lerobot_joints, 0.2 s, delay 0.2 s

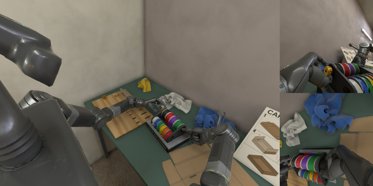R joints 52 4 -32 45 66 -78 66, 564 23 96, -37 88 -30, 51 -8 -86, 20, tips 14 21 125, 16 67 125, 7 45 62, -10 43 56, -22 42 51. L joints 34 18 2 40 114 -70 -66, 585 220 99, 19 -90 -39, -76 11 -64, 19, tips 15 -23 124, 15 -69 126, 7 -45 62, -10 -43 56, -22 -41 51. Torso joints 379. Base. Camera 71 -235 741, 48 64 -60, 79 -61 -3
{"right_j1.pos": 52.1, "right_j2.pos": 4.2, "right_j3.pos": -32.0, "right_j4.pos": 44.7, "right_j5.pos": 66.3, "right_j6.pos": -77.9, "right_j7.pos": 66.1, "right_grip.pos": 20, "right_thumb_x.pos": 14.2, "right_thumb_y.pos": 21.4, "right_thumb_z.pos": 124.7, "right_index_x.pos": 15.6, "right_index_y.pos": 66.7, "right_index_z.pos": 124.9, "right_middle_x.pos": 6.6, "right_middle_y.pos": 45.5, "right_middle_z.pos": 62.4, "right_ring_x.pos": -10.4, "right_ring_y.pos": 42.8, "right_ring_z.pos": 55.7, "right_little_x.pos": -22.0, "right_little_y.pos": 41.8, "right_little_z.pos": 50.5, "left_j1.pos": 33.8, "left_j2.pos": 18.4, "left_j3.pos": 2.4, "left_j4.pos": 39.6, "left_j5.pos": 114.5, "left_j6.pos": -70.1, "left_j7.pos": -65.5, "left_grip.pos": 20, "left_thumb_x.pos": 14.8, "left_thumb_y.pos": -23.3, "left_thumb_z.pos": 124.3, "left_index_x.pos": 15.3, "left_index_y.pos": -68.8, "left_index_z.pos": 125.6, "left_middle_x.pos": 6.8, "left_middle_y.pos": -45.4, "left_middle_z.pos": 62.5, "left_ring_x.pos": -10.0, "left_ring_y.pos": -43.1, "left_ring_z.pos": 55.6, "left_little_x.pos": -21.9, "left_little_y.pos": -41.4, "left_little_z.pos": 50.7, "t1.pos": 379.4, "forward.pos": 0.0, "left.pos": 0.0, "turn_left.pos": 0.0}

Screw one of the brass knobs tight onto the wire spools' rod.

{"right_j1.pos": 36.0, "right_j2.pos": 13.7, "right_j3.pos": -37.6, "right_j4.pos": 78.2, "right_j5.pos": 47.2, "right_j6.pos": -51.7, "right_j7.pos": 64.9, "right_grip.pos": 25, "right_thumb_x.pos": 14.5, "right_thumb_y.pos": 19.4, "right_thumb_z.pos": 124.2, "right_index_x.pos": 15.6, "right_index_y.pos": 69.2, "right_index_z.pos": 124.8, "right_middle_x.pos": 6.6, "right_middle_y.pos": 45.6, "right_middle_z.pos": 62.5, "right_ring_x.pos": -10.7, "right_ring_y.pos": 43.1, "right_ring_z.pos": 55.7, "right_little_x.pos": -21.5, "right_little_y.pos": 41.8, "right_little_z.pos": 50.4, "left_j1.pos": 37.5, "left_j2.pos": 27.5, "left_j3.pos": -17.2, "left_j4.pos": 50.2, "left_j5.pos": 101.8, "left_j6.pos": -61.5, "left_j7.pos": -17.7, "left_grip.pos": 24, "left_thumb_x.pos": 14.8, "left_thumb_y.pos": -20.9, "left_thumb_z.pos": 124.2, "left_index_x.pos": 15.3, "left_index_y.pos": -71.8, "left_index_z.pos": 125.5, "left_middle_x.pos": 6.8, "left_middle_y.pos": -45.4, "left_middle_z.pos": 62.4, "left_ring_x.pos": -10.3, "left_ring_y.pos": -42.5, "left_ring_z.pos": 55.7, "left_little_x.pos": -21.5, "left_little_y.pos": -41.5, "left_little_z.pos": 50.7, "t1.pos": 379.1, "forward.pos": 0.0, "left.pos": 0.1, "turn_left.pos": 0.0}
